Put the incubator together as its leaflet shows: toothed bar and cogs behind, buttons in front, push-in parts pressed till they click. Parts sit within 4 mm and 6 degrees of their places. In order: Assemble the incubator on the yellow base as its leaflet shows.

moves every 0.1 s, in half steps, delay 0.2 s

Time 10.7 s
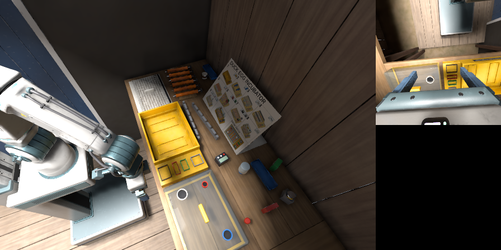C556 R463658295500600500464500593110e392554320

hold
B504500500
B514500500
B528500500
B541500501
B551500501
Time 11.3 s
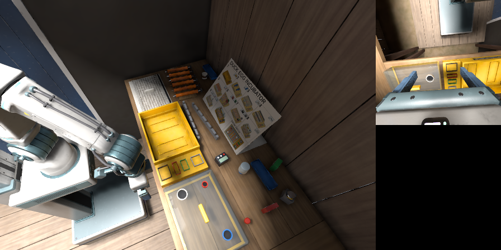C556 R466657296500600500464500593110e394554321

B558500501
B562500501
B562500501
B558500501
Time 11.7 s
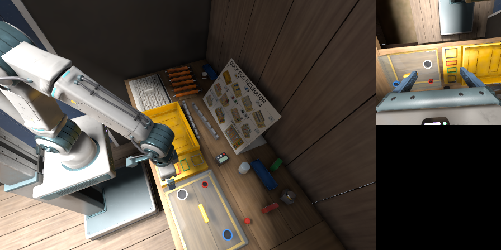C556 R487658305500600500464500593110e413554328

B550500500
B540500500
B528500500
B514500500
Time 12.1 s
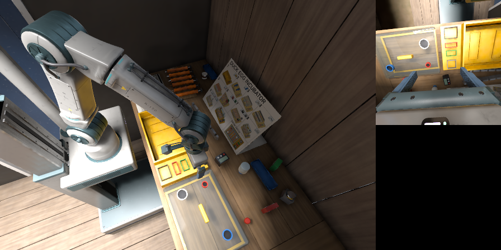C556 R510658314500600500464500593110e436554337

hold
hold
hold
hold
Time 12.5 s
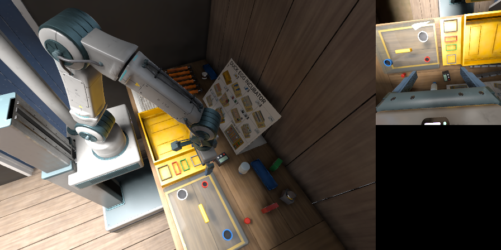C556 R515658316500600500464500593110e443554340

hold
hold
R527512506498490500460
R559526512498478500460
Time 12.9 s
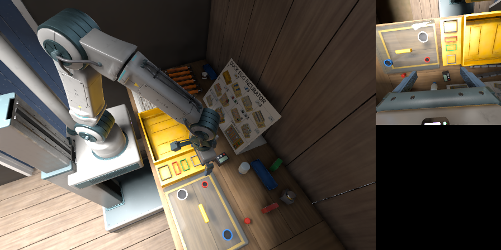C556 R514658316500600500464500593110e443554340

R588538519496464499474
R604544522497452497500
R610548523494444499500
R612548524492438498500
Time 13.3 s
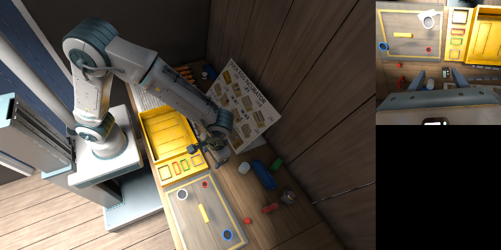C556 R528664318501600498446502584066e453558339

R610548523492436498500
R606546520492436498500
R606546520492434500500
R606548520490434500500
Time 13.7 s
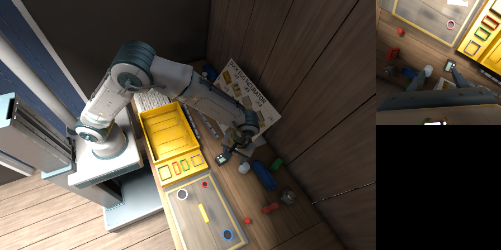C556 R552674323502600494415505552066e473570337

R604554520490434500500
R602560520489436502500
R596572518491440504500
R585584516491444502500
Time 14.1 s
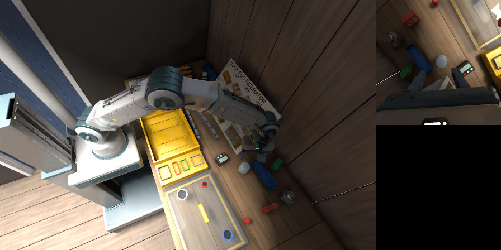C556 R574685327505599489400506505066e490587337

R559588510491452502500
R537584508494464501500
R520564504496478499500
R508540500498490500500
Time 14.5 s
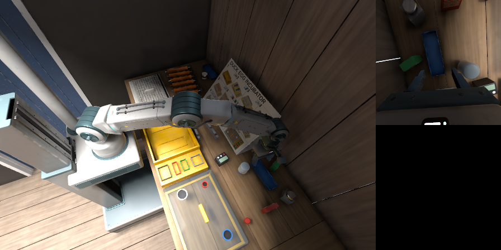C556 R590702330506599485405501467066e503611338

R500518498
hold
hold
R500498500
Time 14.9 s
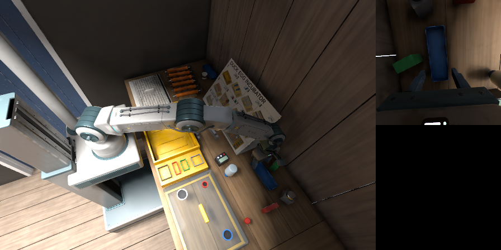C556 R592710330507599485408501461066e506619339

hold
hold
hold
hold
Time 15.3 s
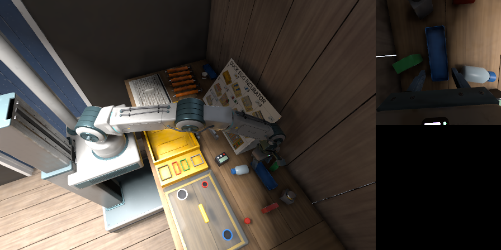C556 R592710330508599485408501461066e506619339

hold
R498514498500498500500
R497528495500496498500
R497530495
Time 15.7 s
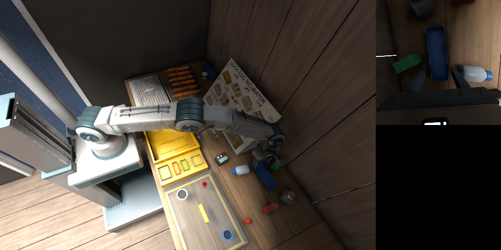C556 R592710330508599485408501461066e506619339

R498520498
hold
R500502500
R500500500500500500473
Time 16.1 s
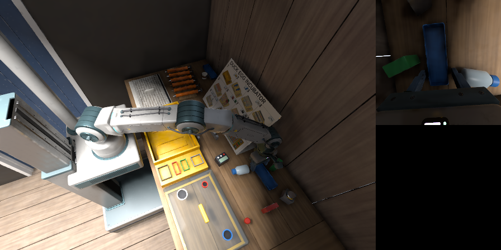C556 R591716330509598485409502459066e506621338

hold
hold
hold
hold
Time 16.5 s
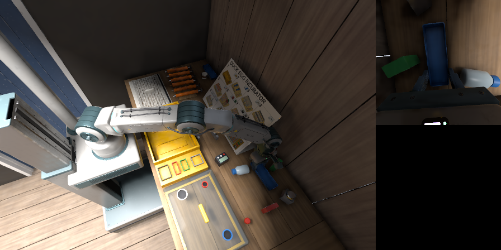C556 R591716330508598485409502459049e506621338

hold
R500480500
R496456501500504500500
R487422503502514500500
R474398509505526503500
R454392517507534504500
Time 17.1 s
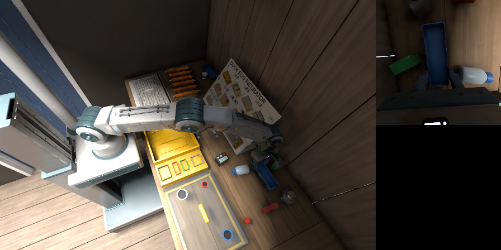C556 R590709330508599485408502461049e505618338

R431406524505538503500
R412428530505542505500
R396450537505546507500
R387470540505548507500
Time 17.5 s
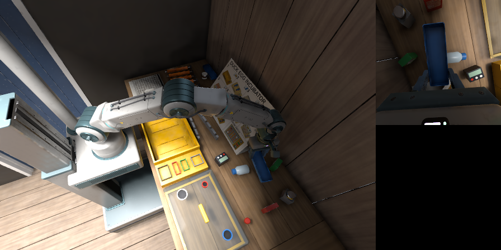C556 R579688334503599488401502486049e498599339

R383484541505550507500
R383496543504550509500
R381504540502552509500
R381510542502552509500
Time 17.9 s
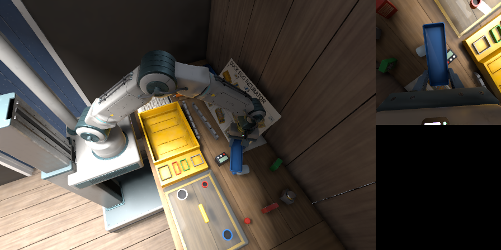C556 R555683342496600492403498522049e484580343

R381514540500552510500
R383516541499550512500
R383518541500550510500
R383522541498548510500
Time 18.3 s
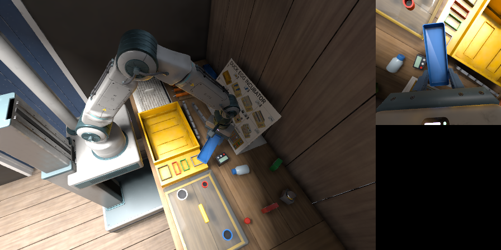C556 R530685351487599496418492557049e473570348

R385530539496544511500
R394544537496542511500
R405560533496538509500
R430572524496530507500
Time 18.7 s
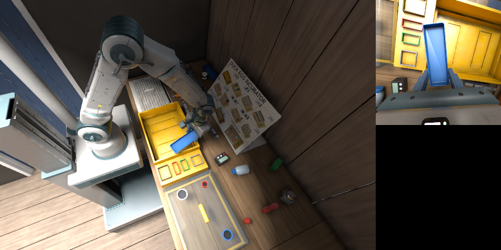C556 R506690360479598500444488582049e465564353

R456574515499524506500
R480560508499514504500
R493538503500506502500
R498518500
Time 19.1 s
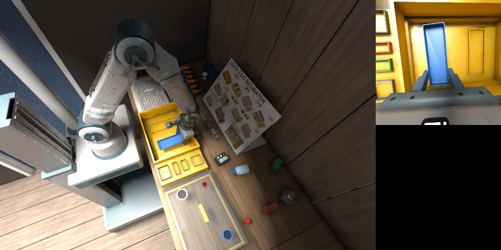C556 R492705365475597502463488592049e470568357

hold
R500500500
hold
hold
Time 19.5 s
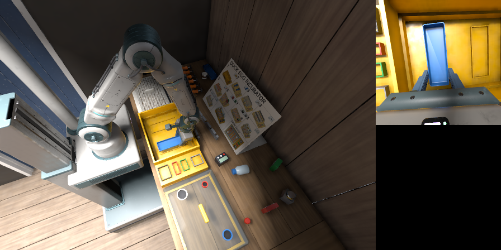C556 R492709364474597503464488593049e474571358

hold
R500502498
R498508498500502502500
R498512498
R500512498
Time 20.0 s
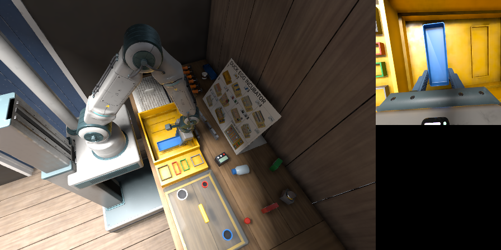C556 R492709364474597503464488593049e474571358

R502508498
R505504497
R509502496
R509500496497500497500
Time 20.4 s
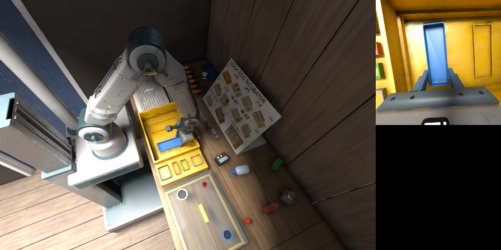C556 R492712364474596503465488593049e476573358

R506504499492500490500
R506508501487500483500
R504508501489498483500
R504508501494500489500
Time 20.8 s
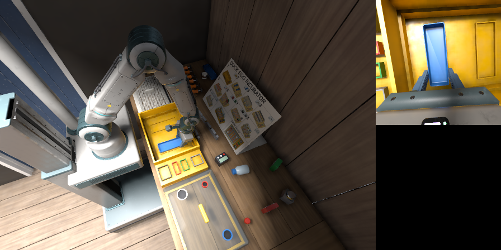C556 R493712364477597499465493593049e476573360

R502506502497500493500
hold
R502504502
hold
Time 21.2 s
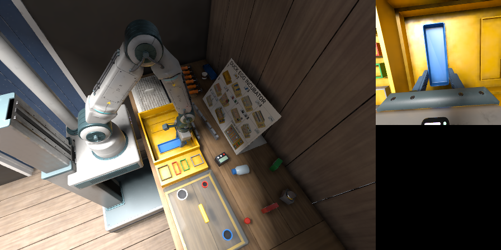C556 R493713364484598493465500594049e473572365

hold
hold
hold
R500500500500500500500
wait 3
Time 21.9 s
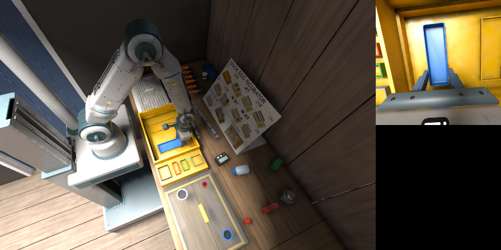C556 R493713364484598493465501594049e473572366

R500500500500500500512
hold
hold
hold
hold
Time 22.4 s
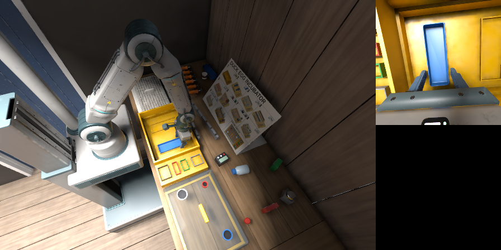C556 R493713364484598493465501594061e473572366

hold
R502484500
R502466500500504500500
R499454504505522497500
R498450508507544495460
R499454514509556498460
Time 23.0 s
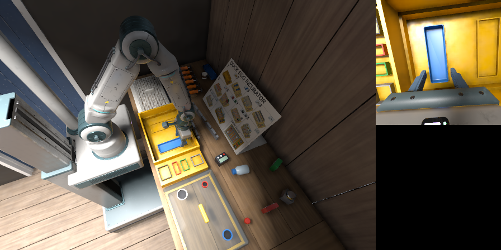C556 R493708364484599494467500595061e470570365

R498462520510562500467
R497468524512564501500
R497472524514564503500
R496476528513564505500
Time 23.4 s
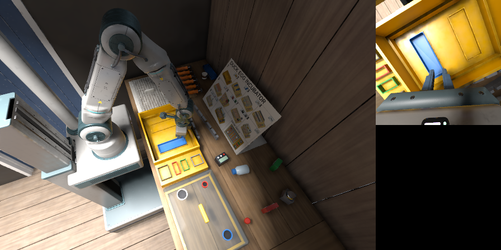C556 R492699368487599507510494599019e462563360

R498478530512562509500
R495480532514562511500
R495482532514562511500
R495482532515562515500
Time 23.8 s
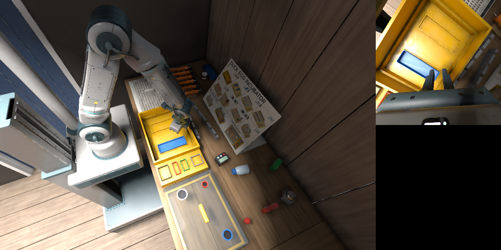C556 R492694374489597522554487583019e457560357

R495484534515560517500
R496484538514558519500
R494486540516558522500
R494498538516552522500
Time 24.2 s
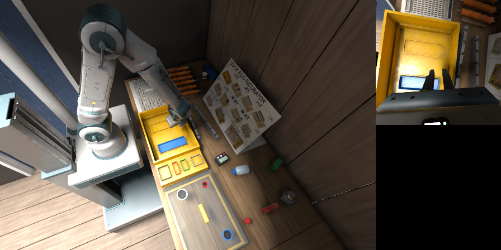C556 R491690381492593537587488548019e454559355

R495508532512544519500
R498516520508528512500
R498520508505512505500
R500514500502504502500
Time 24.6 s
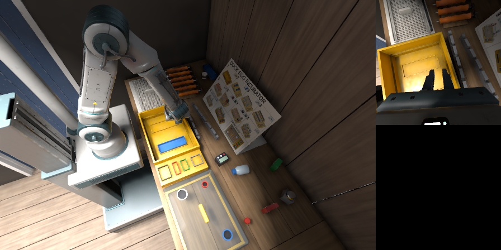C556 R490690388495587548599499514019e455559355

R500506500
R498500500
hold
hold
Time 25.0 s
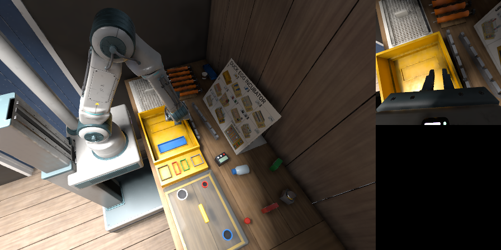C556 R490693389495587549599500510019e459561355

hold
B497500503
B488500513
B476499528
R496498501 B464499544
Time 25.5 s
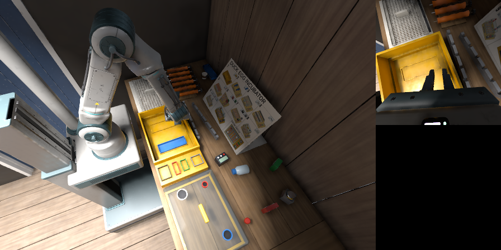C556 R490693389495587549599500510019e458561355

B453498556
B445497564
B439496571
R498500500 B436496573
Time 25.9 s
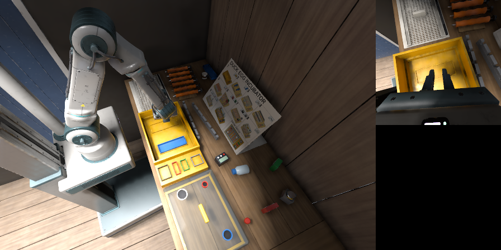C556 R471693393489587548598500522019e444561356

B437496573
B440496570
B445496564
B453497554
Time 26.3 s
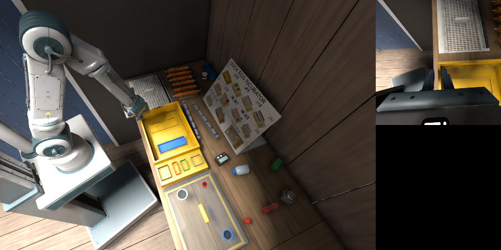C556 R434693395479587545591500542019e416561353

B463498541
R504500501 B475499526
B488499512
R504500501 B501499507
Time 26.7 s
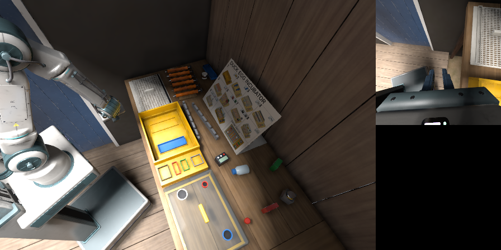C556 R406693390472587541582500557019e395561346

B515499516
R502502502 B528500533
B539501551
B548502563
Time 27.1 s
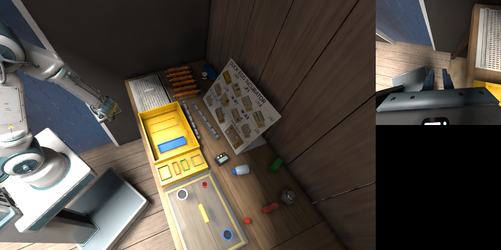C556 R403693391471587540580500560019e393561347

R498500502 B555503570
B561504576
B563505578
B562505577
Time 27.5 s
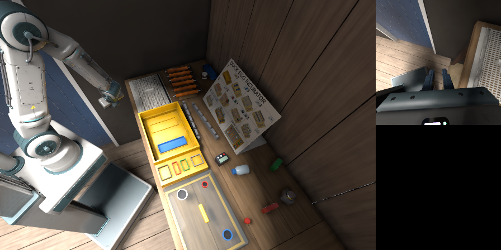C556 R399693415464587535570500572019e397561369

B558505571
B552504562
B543503550
B532502537
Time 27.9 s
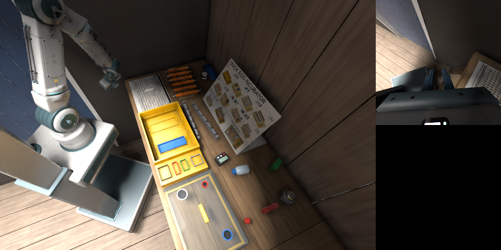C556 R387693446458587526552500586019e395561401

B520502522
R502498498
B502501494
B501501484
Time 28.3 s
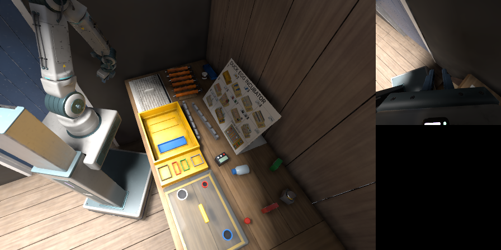C556 R378693462455587520541500591019e391561418

B503501475
R502502500 B505501466
B507501457
B508501449
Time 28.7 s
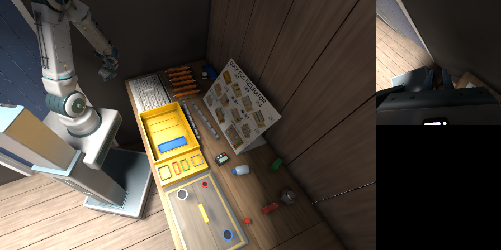C556 R382693462456587522544500590019e394561418

B509501441
B510501433
R502500500 B510500426
B511500421
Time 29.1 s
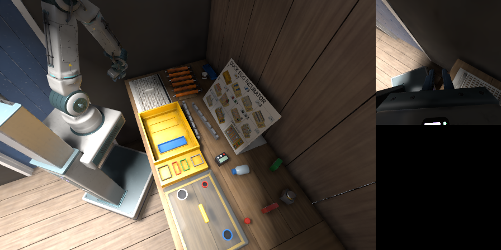C556 R397693463459587528556500583019e402561418

B512500418
B513500415
B513500412
R500498498 B513500412
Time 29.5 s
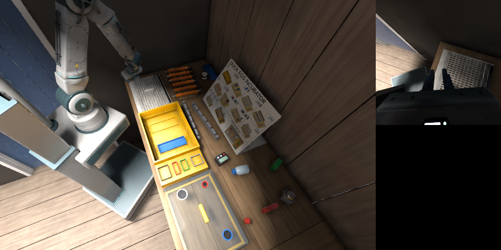C556 R420693460466587536573500568019e415561415

B513500413
B513500414
B512500417
B511500421
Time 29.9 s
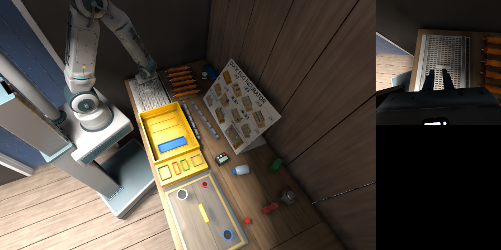C556 R444693451476587543587500549019e428561408

B511500428
B510500434
B509500441
B508500449
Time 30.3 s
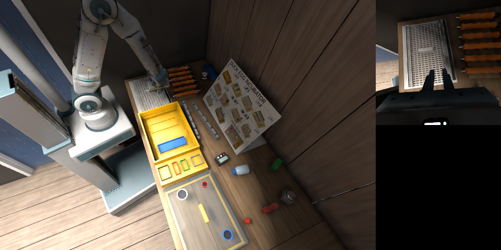C556 R463693438486587548596500528019e439561399

R500500502 B506500460
B505500469
B504501479
R498500500 B502501490
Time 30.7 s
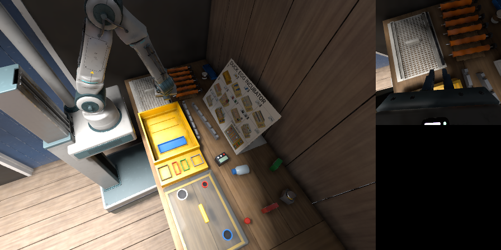C556 R474693427493587549599500514019e444561392

R498500502
hold
hold
hold
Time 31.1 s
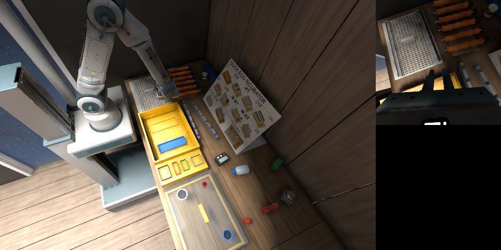C556 R477693423495587549600500509019e446561390

hold
hold
hold
R517502524500498500500 B500500500
